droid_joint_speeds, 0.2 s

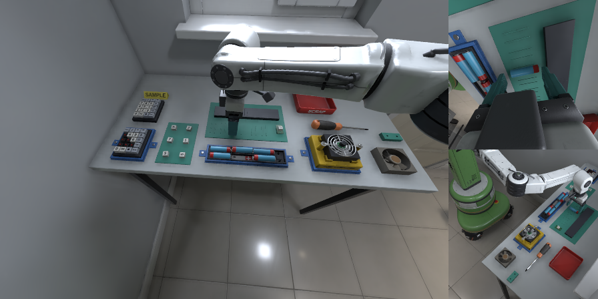R joints 14 91 -100 94 90 -80 -15, 855 249 38, -1 0 -100, 100 9 -1, 75. Torso joints 304. Base. Camera 509 209 427, 51 11 -85, 21 -98 0

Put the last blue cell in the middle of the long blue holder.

[0.01, -0.03, 0.00, -0.01, -0.04, 0.03, -0.20, 0.20, 0.001, 0.000, 0.000, 0.00]
